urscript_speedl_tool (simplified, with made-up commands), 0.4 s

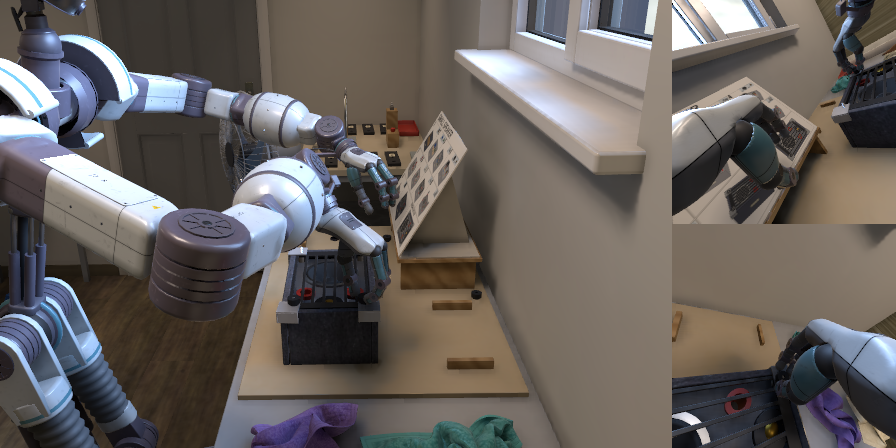R 39 575 1111, 4 100 -3, 81 -4 -59, 18, tips 20 39 153, 34 76 155, 8 78 154. L 93 555 1548, 31 88 -35, -57 47 67, 58, tips 22 -18 153, 34 -97 155, 9 -97 155. Base. Camera 1588, -1 37 93, 100 3 0

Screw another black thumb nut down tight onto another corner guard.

right: speedl(in_tool([-0.002, 0.002, -0.021, 0.01, 0.07, -1.71]), a=5)
right: rq_move(195)
right: set_thumb([0.002, -0.012, 0.000])
right: set_index([0.000, 0.015, 0.000])
right: set_middle([0.000, 0.013, 0.000])
left: speedl(in_tool([0.000, 0.000, 0.000, 0.00, 0.00, 0.00]), a=5)
left: rq_move(130)
left: set_thumb([0.000, 0.000, 0.000])
left: set_index([0.000, 0.000, 0.000])
left: set_middle([0.000, 0.000, 0.000])
set_base([0.000, 0.000, 0.000])
